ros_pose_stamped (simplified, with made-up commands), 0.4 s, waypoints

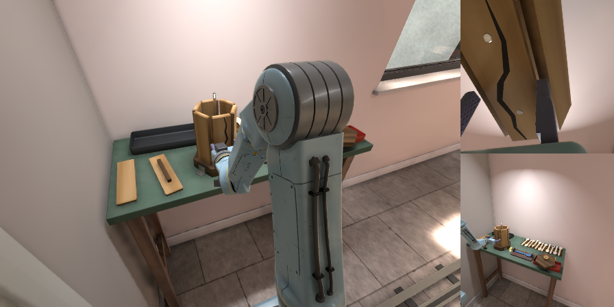R 582 0 1170, 99 0 -14, 0 100 1, 72. Base. Head -21 38. Camera 21 154 1593, 74 -28 -61, -35 -94 0
pose: {position: {x: 0.5824, y: 0.0000, z: 1.1700}, orientation: {x: 0.002, y: 0.756, z: 0.002, w: 0.654}}
gripper: {position: 0.0717}
base: {forward: 0.0000, left: 0.0000, turn_left: 0.000}
head: {pan: -0.359, tilt: 0.661}

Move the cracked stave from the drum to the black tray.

pose: {position: {x: 0.5919, y: -0.0027, z: 1.1684}, orientation: {x: 0.003, y: 0.756, z: 0.002, w: 0.654}}
base: {forward: 0.0000, left: -0.0001, turn_left: 0.000}
head: {pan: -0.357, tilt: 0.661}
